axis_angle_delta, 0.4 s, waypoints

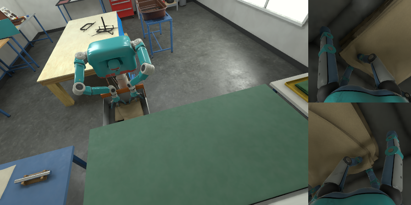R 317 -82 61, 23 1 -97, -96 -14 -23, 4, tips 0 0 120, 79 0 121, 0 18 121, -77 0 121. L 304 112 61, 22 0 -98, 97 14 22, 5, tips 0 1 121, 83 0 119, 0 -17 121, -75 0 122. Base. Camera 1363 239 1190, -65 4 -76, 20 97 -12

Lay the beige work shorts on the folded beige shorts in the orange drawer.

right position: 0.0 -0.1 0.0; rotation: -0.92 0.13 -0.38 0.2; gripper: 1.1; thumb: 0.0 -1.7 0.2; index: 1.2 0.0 -0.8; middle: 0.0 0.4 0.0; ring: -1.3 0.0 -0.7
left position: -0.1 -0.1 0.1; rotation: -0.99 0.15 0.00 0.5; gripper: 1.2; thumb: 0.0 1.7 0.1; index: 0.7 0.0 -0.5; middle: 0.0 -0.4 0.0; ring: -1.2 0.0 -0.6
base: 0.0 0.0 0.0
